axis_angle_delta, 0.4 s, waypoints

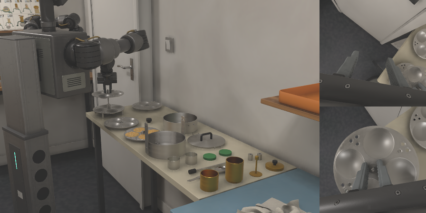R 485 155 942, 27 35 -90, 78 -63 0, 20. L 539 394 1078, 42 6 -91, 14 -99 0, 60. Base. Camera -838 -1536 1455, 69 67 -28, 69 -72 -1

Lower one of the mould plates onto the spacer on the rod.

right position: 0.0 0.0 -4.9; gripper: 0.0
left position: 0.0 0.0 0.0; rotation: 0.20 -0.81 -0.56 0.1
base: 0.0 0.0 0.0
